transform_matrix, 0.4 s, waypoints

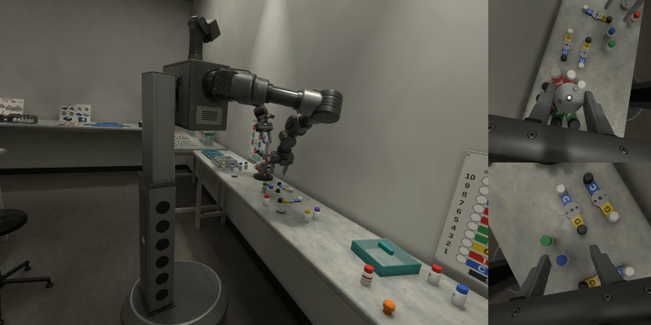R 454 -193 133, 19 36 -91, 89 -45 0, 58. L 592 81 250, -6 -54 -84, -99 11 0, 41. Base. Camera -413 -1085 467, 57 79 -24, 82 -56 9
right matrix: 0.414 0.891 0.185 0.454 0.814 -0.454 0.363 -0.193 0.408 0.000 -0.913 0.133; gripper: 0.058
left matrix: -0.093 -0.994 -0.059 0.592 -0.835 0.110 -0.539 0.081 0.542 -0.001 -0.840 0.250; gripper: 0.041
base: 0.000 0.000 0.000

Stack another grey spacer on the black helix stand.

right matrix: 0.414 0.891 0.185 0.454 0.814 -0.454 0.363 -0.193 0.407 0.000 -0.913 0.133
left matrix: -0.086 -0.995 -0.054 0.593 -0.836 0.102 -0.540 0.081 0.542 -0.001 -0.840 0.198; gripper: 0.035
